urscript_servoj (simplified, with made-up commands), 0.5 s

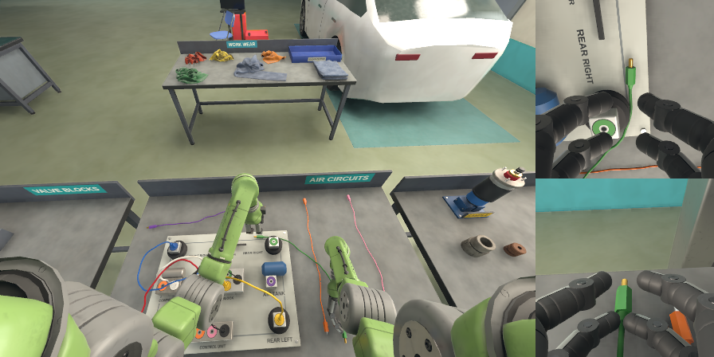R joints 10 -20 60 11 52 -153 -37, 143 -261 49, -90 -4 -43, -5 100 0, 19, tips 19 -17 147, 18 18 147, -18 6 144, -18 -11 147. L joints -17 -7 36 82 60 -141 -109, 452 58 166, 0 -10 -100, 100 -4 0, 19, tips 18 17 147, 18 -17 147, -18 -18 146, -18 18 147. Torso joints 833. Base. Camera 108 2 894, 63 2 -78, 3 -100 0
right: servoj([0.1796, -0.3552, 1.0540, 0.1978, 0.8991, -2.6733, -0.6431])
right: rq_move(217)
right: set_thumb([0.019, -0.017, 0.147])
right: set_index([0.018, 0.018, 0.147])
right: set_middle([-0.018, 0.006, 0.144])
right: set_ring([-0.018, -0.011, 0.147])
left: servoj([-0.2975, -0.1246, 0.6196, 1.4388, 1.0501, -2.4530, -1.8960])
left: rq_move(217)
left: set_thumb([0.018, 0.017, 0.147])
left: set_index([0.018, -0.017, 0.147])
left: set_middle([-0.018, -0.018, 0.146])
left: set_ring([-0.018, 0.018, 0.147])
set_torso([0.833])
set_base([0.000, 0.000, 0.0000])

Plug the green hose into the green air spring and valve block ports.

right: servoj([0.0200, -0.5996, 1.2073, 0.4525, 0.6529, -2.5856, -0.9342])
right: set_middle([-0.018, -0.010, 0.135])
right: set_ring([-0.018, 0.001, 0.142])
left: servoj([-0.4074, 0.0061, 0.4190, 1.3131, 0.6653, -2.2175, -2.0540])
left: set_index([0.018, -0.018, 0.147])
left: set_middle([-0.018, -0.018, 0.147])
set_torso([0.834])
set_base([0.000, 0.000, 0.0001])
